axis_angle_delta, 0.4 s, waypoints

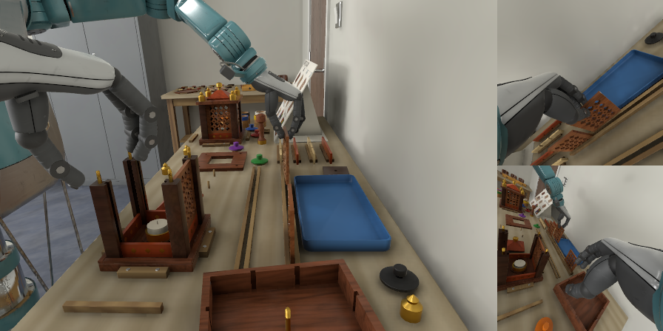R 422 -206 1058, 2 36 -93, 74 62 26, 47, tips 15 16 124, 24 78 126, 6 78 126. L 609 212 971, 5 0 -100, -100 0 -5, 1, tips 15 -37 124, 24 -54 125, 6 -53 126. Base. Camera 590 -494 1153, -9 94 -34, 100 8 -5

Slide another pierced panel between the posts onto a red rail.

right position: 0.0 0.0 0.0; gripper: 4.7; thumb: 0.0 0.0 0.0; index: 0.0 0.1 0.0; middle: 0.0 0.1 0.0
left position: -5.8 -3.6 4.0; rotation: 0.01 0.00 -1.00 22.2; gripper: 0.0; thumb: 0.1 -1.1 -0.4; index: -0.1 0.5 -0.2; middle: 0.0 0.7 -0.3
base: 0.0 0.0 0.0
